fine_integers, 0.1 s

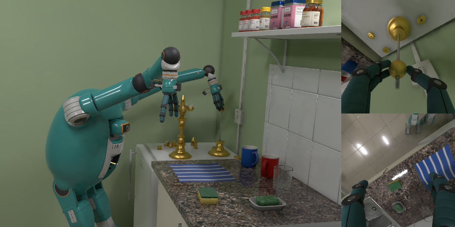R 510 -321 367, 0 0 -100, 0 100 0, 126, tips 0 -75 146, 12 74 147, -12 74 147. L 563 549 290, 40 -3 -92, 8 100 0, 31, tips 0 25 145, 12 -23 147, -12 -23 147. Base. Camera 981 -1772 633, -30 94 -17, 95 31 4
51017,-32100,36704,-9,31406,11,12610,0,-7490,14558,1152,7365,14673,-1151,7365,14673,56293,54896,29047,1092,27253,-211,3096,0,2510,14550,1151,-2281,14675,-1152,-2310,14670,0,0,0

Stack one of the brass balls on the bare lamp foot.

51011,-32110,36696,-8,31407,1,12610,0,-7487,14560,1151,7360,14675,-1151,7360,14675,56293,54894,24747,1095,27249,-237,1635,0,1143,14100,1152,-1110,14302,-1151,-1228,14291,-1,3,0
